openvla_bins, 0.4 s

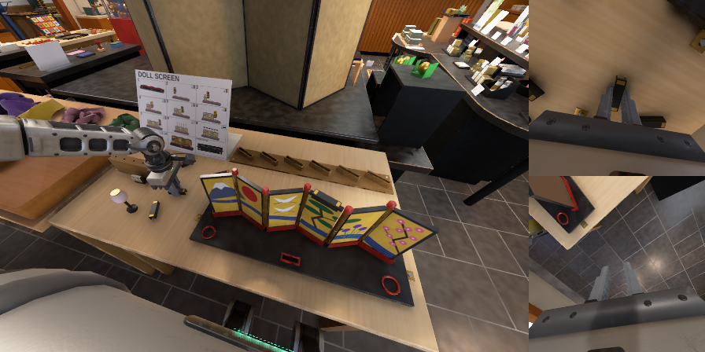R 510 59 274, 0 67 74, 65 -56 51, 24. L -305 50 615, 0 67 74, -4 74 -67, 16. Base. Head 16 48. Camera 505, 0 -67 -74

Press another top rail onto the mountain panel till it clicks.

128 128 128 128 128 128 58 131 105 101 128 126 125 0 128 128 128 128 128
